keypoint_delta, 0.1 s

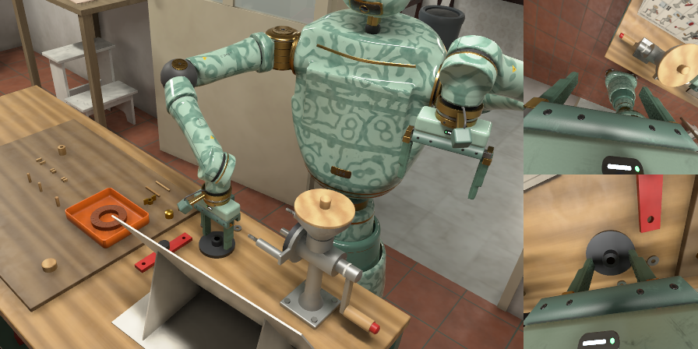R -72 849 942, 0 100 0, -75 0 66, 62. L 325 500 718, 0 100 0, -89 0 45, 110. Base. Camera 879, 3 57 82, 100 -4 0

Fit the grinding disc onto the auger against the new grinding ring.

R500506501487499511514499487 L500500500 B500500500
